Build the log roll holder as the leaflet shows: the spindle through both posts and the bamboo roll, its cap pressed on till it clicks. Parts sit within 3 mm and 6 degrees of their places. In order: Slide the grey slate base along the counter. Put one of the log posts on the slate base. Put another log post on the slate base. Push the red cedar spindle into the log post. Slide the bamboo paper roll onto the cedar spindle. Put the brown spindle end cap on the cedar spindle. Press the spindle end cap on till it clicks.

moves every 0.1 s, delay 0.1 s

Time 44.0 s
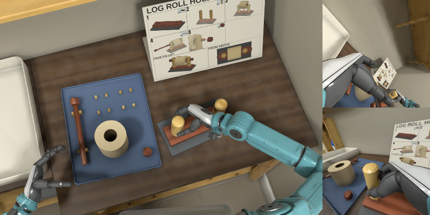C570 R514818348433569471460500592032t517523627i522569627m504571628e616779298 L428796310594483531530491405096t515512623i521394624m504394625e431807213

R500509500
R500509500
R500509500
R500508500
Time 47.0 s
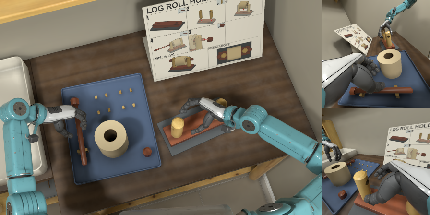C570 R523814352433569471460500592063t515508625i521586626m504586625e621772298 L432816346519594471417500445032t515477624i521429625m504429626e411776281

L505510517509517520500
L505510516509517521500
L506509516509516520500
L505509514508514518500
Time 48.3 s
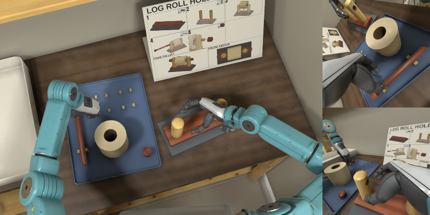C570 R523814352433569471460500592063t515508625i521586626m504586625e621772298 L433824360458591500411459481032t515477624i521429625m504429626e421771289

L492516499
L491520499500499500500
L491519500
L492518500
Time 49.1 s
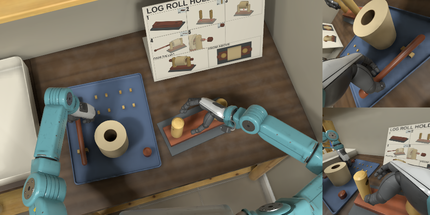C570 R523814352433569471460500592063t515508625i521586626m504586625e621772298 L428835359458591499411459480032t515477624i521429625m504429626e422773289

hold
hold
Lt501486501i501509501m500511501
Lt501483500m500513499
Lt502482499i500510500m500514497
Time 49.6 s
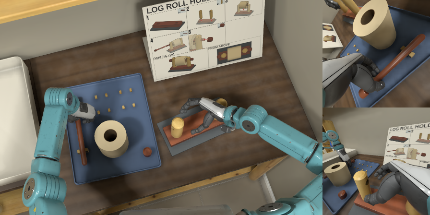C570 R523814352433569471460500592063t515508625i521586626m504586625e621772298 L428835359458591500411459480023t516471625i522433626m504434627e422773288

Lt502484497i499513497m500513495
Lt503476493i499514496m501516492
Lt503471490i499515496m501517491
Lt502470490i499515495m501517490
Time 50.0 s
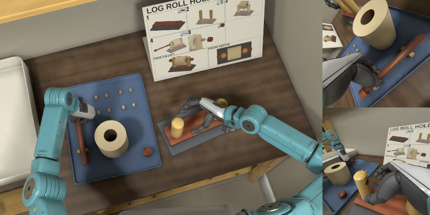C570 R523814352433569471460500592063t515508625i521586626m504586625e621772298 L428835359458591500411459480011t516467626i522441626m504441625e422773288

Lt501469489i498517494m500517490
Lt500468488
hold
hold
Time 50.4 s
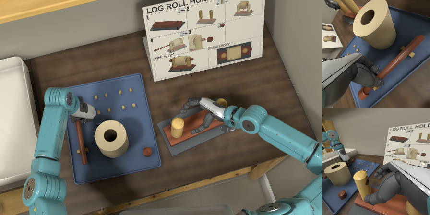C570 R523814352433569471460500592063t515508625i521586626m504586625e621772298 L428835359458591499411459480010t514468627i520443626m500443624e422773289

L500493500
L500486500
L500484500
L500485500
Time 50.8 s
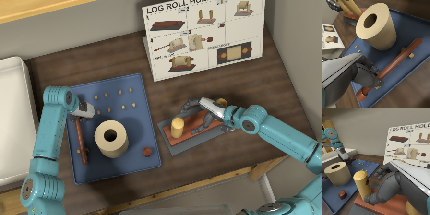C570 R523814352433569471460500592063t515508625i521586626m504586625e621772298 L428831359458591500411459480010t515468627i520442626m500443623e420773288

L500491500
hold
hold
hold
hold
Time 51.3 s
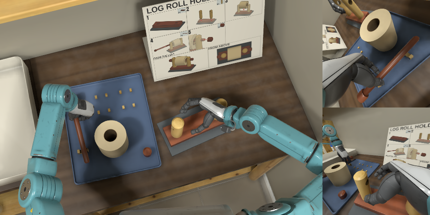C570 R523814352433569471460500592063t515508625i521586626m504586625e621772298 L428829359458591500411459480010t515468627i520442626m500444623e420772288

Rt497487500i499505501m500517500
Rt496482499i501520497m500520499
Rt496477496i501520497m500520499
Rt497477492i502520495m500520496
Rt498481492i502519493m500518495
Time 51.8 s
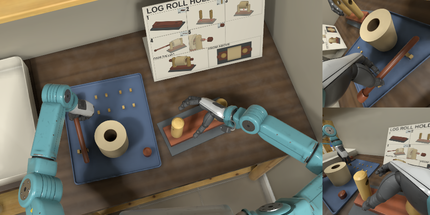C570 R523814352433569471460500592096t512491624i522601624m504604625e621772298 L428829359458591500411459480010t515468627i520442626m500444623e420772288

Ri502518491m500516495
Ri501516491m500511497
Rm500507498
Rm500506499
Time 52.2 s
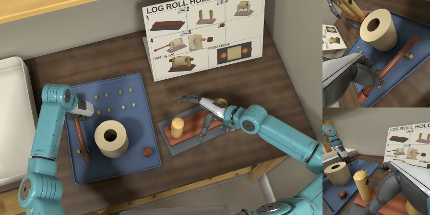C570 R523814352433569471460500592096t510475617i524625614m504626620e621772298 L428829359458591500411459480010t515468627i520442626m500444623e420772288

Rm500506498
Rm500505499
Rm500503499
R499499499 L500498500
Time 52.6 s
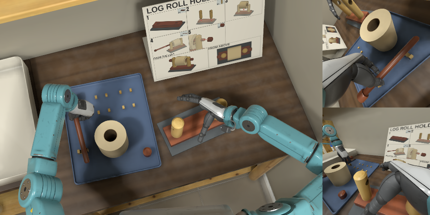C570 R523814352433569471460500592096t510475617i524628612m504632618e621772298 L428829359458591500411459480010t515468627i520442626m500444623e420772288

R494497495504496498500e499497504 L500492500
R488494490508491496500 L500487500
R482491485512486494500 L500490500
R477491481516483492500
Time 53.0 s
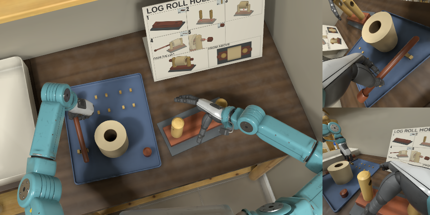C570 R521813350437572471455496589096t510474617i524628612m504633618e620771299 L428826359458591500411459480010t515468627i520442626m500444623e419771288

R475493479518481492500
R475495480519481492500
R476497481520481493500
R475498482520481493500
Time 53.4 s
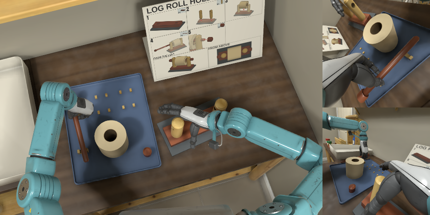C570 R510810341456587479429480567096t510474617i524628612m504633618e614775305 L428825359458591500411459480010t515468627i520442626m500444623e419771288

R475498483520481494500
R475498485521482494500
R475499486521483495500
R475499487521483495500
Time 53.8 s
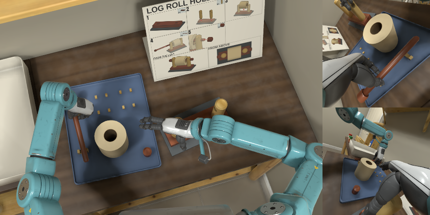C570 R501810335467594494413472541096t510474617i524628612m504633618e607778309 L428825359458591500411459480010t515468627i520442626m500444623e419771288

R475499487522483495500
R475500488523484495500 L500500500500500499500
R475500489523484496500
R474499490523484496500
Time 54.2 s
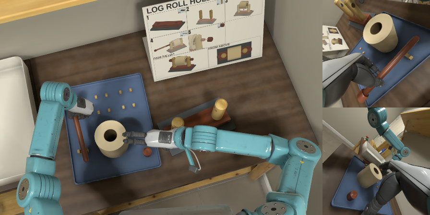C570 R490810331473595518405472509096t510474617i524628612m504633618e597781313 L428825359459591500411460480010t515468627i520442626m500444623e419771288

R474499491524485496500
R474499492524486497500
R475500492524487497500
R476502492524488497500
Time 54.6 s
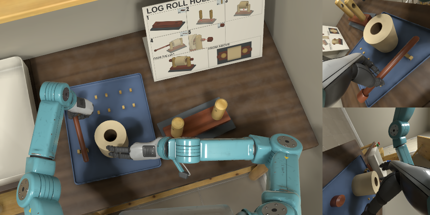C570 R479809328472585544405480478096t510474617i524628612m504633618e586784317 L428825359459591500411460480010t515468627i520442626m500444623e419771288

R478503493522489498500
R481504494520491498500
R486505495515494499500
R490505496510496499500
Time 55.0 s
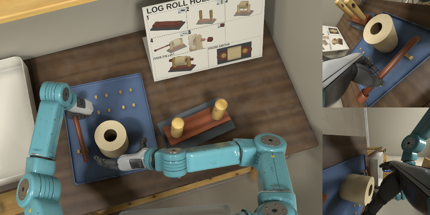C570 R469810326466568565409495458096t510474617i524628612m504633618e577786318 L428825359459591500411460480010t515468627i520442626m500444623e419771288

R494503498506497500500
hold
R500500500500500500500
R501500500
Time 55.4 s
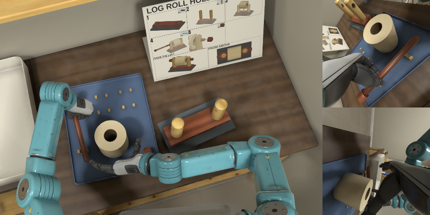C570 R466811325464561570411500454096t510474616i524628612m504633618e574787317 L428825359459591500411460480010t515468627i520442626m500444623e419771288

hold
hold
R497506507
R493512514
R491515517499500500500
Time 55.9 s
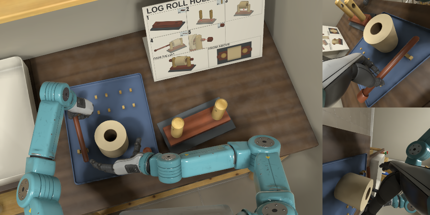C570 R466812326464561570411500454096t510474616i524628612m504633618e574787317 L428825359459591500411460480010t515468627i520442626m500444623e419771288

R491515517
R492513515
R493512514
R493512513
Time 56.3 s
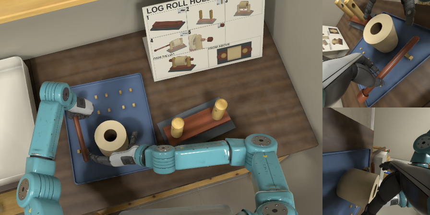C570 R462818334464562570411500454096t510474616i524628612m504633618e572787318 L428825359459591500411460480010t515468627i520442626m500444623e419771288

R494511512
R496506507
R499502503
hold
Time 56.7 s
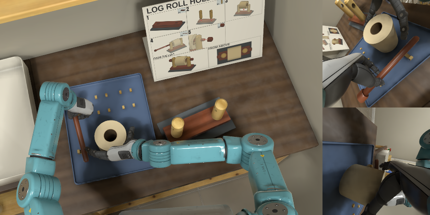C570 R460822338464562570411500454096t510474616i524628612m504633618e569786318 L428825359459591500411460480010t515468627i520442626m500444623e419771288

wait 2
Rt501509504i498490506m500485506
Rt502519508i498482510m500480509
Rt503521507i498482509m500480508
Rt503520505i499481507m500480505
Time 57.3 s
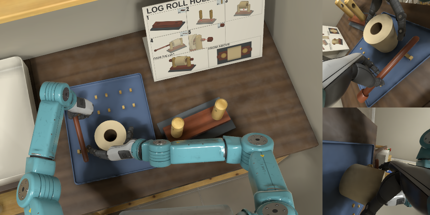C570 R460822339464562570411500454096t511484621i522616619m504618624e569786318 L428825359459591500411460480010t515468627i520442626m500444623e419771288

Rt501516503i499484505m500484503
Rt497511501i499480504m500487501
Rt497509501i500480504m500485501
Ri500480504m499483501
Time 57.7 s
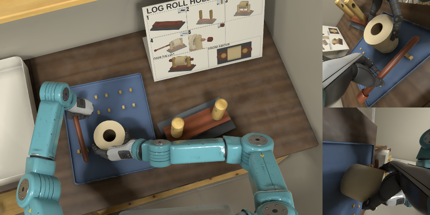C570 R460822338464562570411500454096t513494624i521605624m504604628e569786318 L428825359459591500411460480010t515468627i520442626m500444623e419771288

Ri500480503m499482500
Ri500480502m500483499
Rm500487499
hold
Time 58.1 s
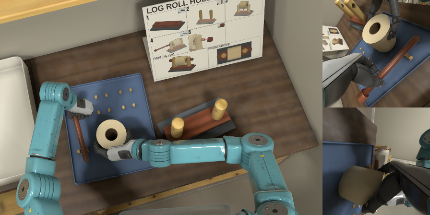C570 R460822338464562570411499454090t512489622i521594626m503594628e569786318 L428825359459591500411460480010t515468627i520442626m500444623e419771288

R500499500
R500491500
R500481500
R500474500
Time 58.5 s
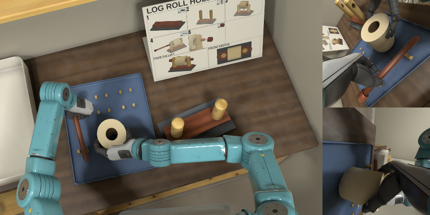C570 R460820339464562570411500454086t511490623i522591627m503591628e569786319 L428825359459591500411460480010t515468627i520442626m500444623e419771288

R500472499
R500475499
R499480500
R499489501
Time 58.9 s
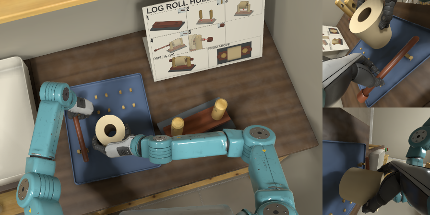C570 R460809338464562570411500454085t511491623i522590627m504591628e569781323 L428825359459591500411460480010t515468627i520442626m500444623e419771288

hold
hold
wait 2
B497497505
B487489519
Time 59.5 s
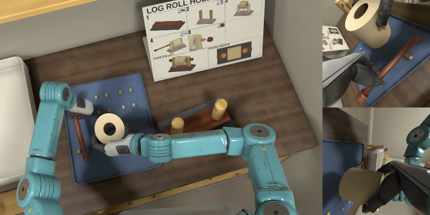C570 R460807339464562570411500454085t511491623i522590627m504591628e569780324 L428825359459591500411460480010t515468627i520442626m500444623e419771288

B476478536
R503498497 B468470548
B466469551
B470473545
